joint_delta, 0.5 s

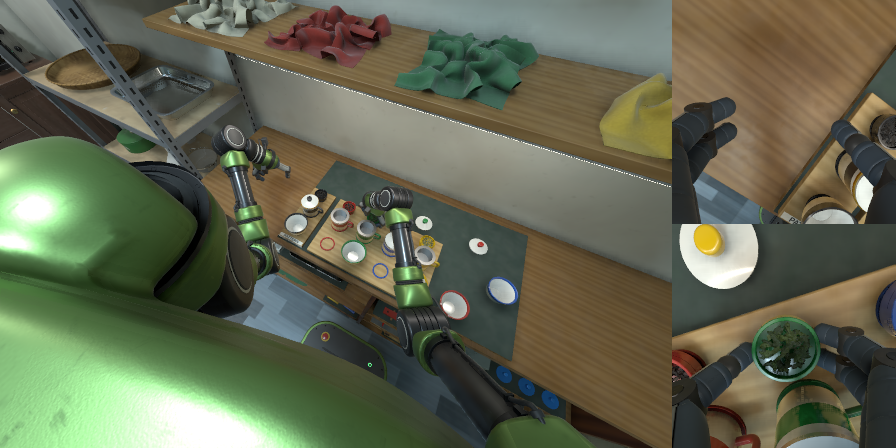R joints -34 24 82 22 -70 132, 573 136 891, 17 -4 -98, -22 -98 0, 46, tips 0 -31 145, 12 32 147, -12 32 146. L joints 46 20 104 47 -111 91, 502 532 988, 27 15 -95, 50 -87 0, 79, tips 0 49 145, 12 -48 147, -12 -47 147. Torso joints 640. Base. Camera 93 35 1630, 45 25 -86, 49 -87 0

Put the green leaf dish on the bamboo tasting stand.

R500500501500499501510t500494500i500505500m500505500 L500500500500500500501t500501500i500500500m500499500 B500500500
